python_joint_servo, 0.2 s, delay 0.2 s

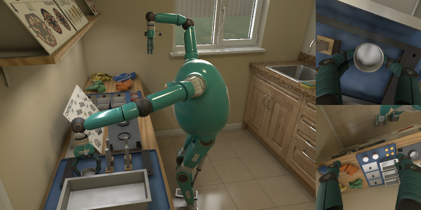R joints 12 147 23 96 -31 97 116, 326 -295 410, 0 0 -100, 0 100 0, 126, tips 0 -75 146, 12 74 147, -12 74 147. L joints 78 65 -75 30 -92 84 12, 512 634 32, -12 20 -97, 87 50 -1, 61, tips 0 41 145, 12 -38 147, -12 -37 147. Torso joints 471. Base. Camera 94 1416 775, 10 -90 -43, -99 -10 -1
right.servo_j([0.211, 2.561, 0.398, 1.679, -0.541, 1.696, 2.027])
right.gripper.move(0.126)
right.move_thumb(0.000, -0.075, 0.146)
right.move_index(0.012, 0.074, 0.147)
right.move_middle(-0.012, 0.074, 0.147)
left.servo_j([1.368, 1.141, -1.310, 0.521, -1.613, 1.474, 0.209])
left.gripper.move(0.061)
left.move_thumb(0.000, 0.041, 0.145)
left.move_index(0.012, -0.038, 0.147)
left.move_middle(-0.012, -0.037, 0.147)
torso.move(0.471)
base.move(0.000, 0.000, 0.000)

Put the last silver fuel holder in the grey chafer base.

left.servo_j([1.482, 1.205, -1.317, 0.567, -1.638, 1.591, 0.206])
left.gripper.move(0.047)
left.move_thumb(0.000, 0.028, 0.144)
left.move_index(0.012, -0.026, 0.145)
left.move_middle(-0.012, -0.026, 0.145)
